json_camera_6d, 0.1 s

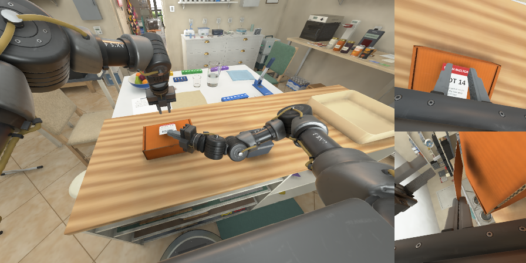R -116 7 575, -87 -24 44, 6 82 57, 0. L -153 -99 618, -7 49 87, 96 -19 19, 30. Base. Head -14 46. Camera 546, 0 -69 -72
{"right": {"position": [-0.116, 0.007, 0.575], "rotation": [0.495, -0.516, 0.699, 0.056, 0.822, 0.567], "gripper": 0.000}, "left": {"position": [-0.153, -0.099, 0.618], "rotation": [-0.256, -0.851, 0.458, 0.964, -0.190, 0.186], "gripper": 0.030}, "base": [0.000, 0.000, 0.000], "head": [-0.244, 0.804]}

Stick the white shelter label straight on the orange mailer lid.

{"right": {"position": [-0.114, 0.023, 0.590], "rotation": [0.495, -0.516, 0.699, 0.056, 0.822, 0.567], "gripper": 0.000}, "left": {"position": [-0.151, -0.069, 0.641], "rotation": [-0.256, -0.851, 0.458, 0.964, -0.191, 0.185], "gripper": 0.030}, "base": [0.000, 0.000, 0.000], "head": [-0.241, 0.804]}
